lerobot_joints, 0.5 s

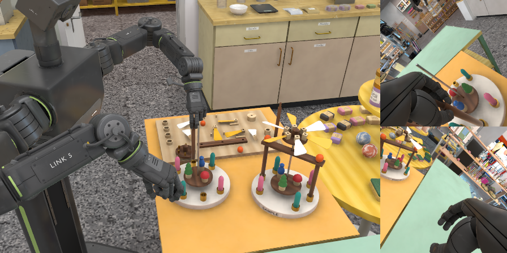R joints 113 75 -97 129 78 -73 48, 454 -251 334, 0 0 -100, 99 17 0, 30, tips 12 18 104, 20 61 105, 6 60 105, -8 34 55, -18 33 50. L joints 99 81 -107 128 99 -47 -24, 399 224 208, 2 0 -100, -43 90 -1, 7, tips 12 -29 104, 20 -49 105, 5 -48 105, -9 -36 47, -18 -35 43. Torso joints 783. Base. Camera 668 -802 909, -22 80 -56, 97 26 -1
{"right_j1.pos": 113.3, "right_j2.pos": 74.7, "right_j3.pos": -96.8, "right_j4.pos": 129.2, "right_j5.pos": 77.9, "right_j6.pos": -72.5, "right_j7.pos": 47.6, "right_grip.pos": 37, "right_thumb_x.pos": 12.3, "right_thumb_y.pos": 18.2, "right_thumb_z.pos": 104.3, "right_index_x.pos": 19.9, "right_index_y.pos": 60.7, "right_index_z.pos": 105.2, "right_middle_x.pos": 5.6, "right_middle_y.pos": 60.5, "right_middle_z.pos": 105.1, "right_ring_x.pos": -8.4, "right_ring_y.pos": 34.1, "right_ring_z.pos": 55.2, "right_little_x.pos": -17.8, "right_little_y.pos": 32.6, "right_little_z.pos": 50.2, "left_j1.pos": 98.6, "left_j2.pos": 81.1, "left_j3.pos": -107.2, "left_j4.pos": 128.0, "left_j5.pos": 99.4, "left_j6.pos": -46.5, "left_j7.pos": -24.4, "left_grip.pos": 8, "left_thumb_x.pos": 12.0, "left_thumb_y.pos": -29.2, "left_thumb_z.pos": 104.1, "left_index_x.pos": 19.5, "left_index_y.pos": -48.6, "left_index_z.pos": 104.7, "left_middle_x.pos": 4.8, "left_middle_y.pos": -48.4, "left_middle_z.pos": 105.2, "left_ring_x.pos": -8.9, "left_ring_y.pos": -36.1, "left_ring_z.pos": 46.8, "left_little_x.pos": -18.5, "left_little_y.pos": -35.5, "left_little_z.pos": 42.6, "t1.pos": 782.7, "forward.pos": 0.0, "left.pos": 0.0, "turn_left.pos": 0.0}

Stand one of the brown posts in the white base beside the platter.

{"right_j1.pos": 113.3, "right_j2.pos": 74.7, "right_j3.pos": -96.8, "right_j4.pos": 129.2, "right_j5.pos": 77.9, "right_j6.pos": -72.5, "right_j7.pos": 47.6, "right_grip.pos": 37, "right_thumb_x.pos": 12.4, "right_thumb_y.pos": 18.0, "right_thumb_z.pos": 104.3, "right_index_x.pos": 20.0, "right_index_y.pos": 60.2, "right_index_z.pos": 105.0, "right_middle_x.pos": 5.6, "right_middle_y.pos": 60.2, "right_middle_z.pos": 105.1, "right_ring_x.pos": -8.7, "right_ring_y.pos": 34.0, "right_ring_z.pos": 54.5, "right_little_x.pos": -17.3, "right_little_y.pos": 32.7, "right_little_z.pos": 49.6, "left_j1.pos": 97.0, "left_j2.pos": 80.2, "left_j3.pos": -107.9, "left_j4.pos": 127.5, "left_j5.pos": 97.9, "left_j6.pos": -44.7, "left_j7.pos": -24.2, "left_grip.pos": 0, "left_thumb_x.pos": 11.0, "left_thumb_y.pos": -38.3, "left_thumb_z.pos": 101.0, "left_index_x.pos": 19.0, "left_index_y.pos": -44.8, "left_index_z.pos": 103.2, "left_middle_x.pos": 4.7, "left_middle_y.pos": -41.5, "left_middle_z.pos": 101.7, "left_ring_x.pos": -9.1, "left_ring_y.pos": -36.3, "left_ring_z.pos": 46.6, "left_little_x.pos": -17.9, "left_little_y.pos": -34.7, "left_little_z.pos": 43.0, "t1.pos": 782.7, "forward.pos": -0.1, "left.pos": 0.1, "turn_left.pos": 0.0}
